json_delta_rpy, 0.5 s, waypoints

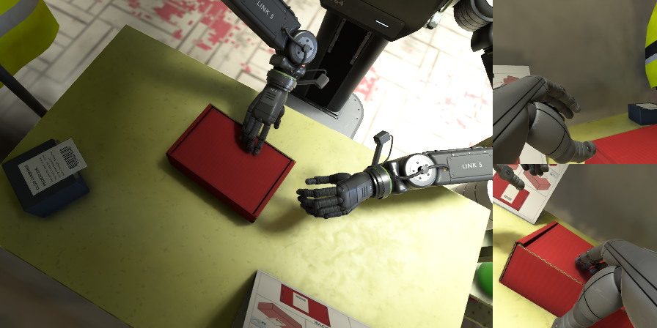R 473 -42 69, 32 18 -93, 95 -9 31, 81, tips 12 -10 103, 18 89 104, 3 90 105, -10 90 102, -24 88 86. L 560 86 145, 31 -80 -51, -80 8 -60, 40, tips 13 -13 104, 18 -66 105, 3 -66 106, -10 -66 102, -23 -68 92. Base. Camera 786 29 730, -33 -11 -94, -51 86 8

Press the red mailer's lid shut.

{"right": {"position": {"x": -0.3, "y": -2.5, "z": 38.9}, "rotation": {"roll": 0.2, "pitch": -0.1, "yaw": 0.0}, "grip": 0.68, "thumb": {"thumb_x": 0.1, "thumb_y": 17.9, "thumb_z": 1.1}, "index": {"index_x": -0.1, "index_y": -17.8, "index_z": 1.2}, "middle": {"middle_x": 0.0, "middle_y": -19.4, "middle_z": 0.1}, "ring": {"ring_x": 0.1, "ring_y": -17.7, "ring_z": 0.1}, "little": {"little_x": 0.1, "little_y": -8.9, "little_z": 4.5}}, "left": {"position": {"x": 29.8, "y": -53.6, "z": 1.0}, "rotation": {"roll": 7.6, "pitch": 4.3, "yaw": -10.4}, "grip": 0.65, "thumb": {"thumb_x": 0.0, "thumb_y": 7.0, "thumb_z": 0.0}, "index": {"index_x": 0.0, "index_y": -6.0, "index_z": 0.0}, "middle": {"middle_x": 0.0, "middle_y": -6.0, "middle_z": 0.0}, "ring": {"ring_x": 0.0, "ring_y": -6.0, "ring_z": 0.0}, "little": {"little_x": 0.0, "little_y": -6.0, "little_z": 0.0}}, "base": {"forward": 0.0, "left": -0.2, "turn_left": 0.0}}
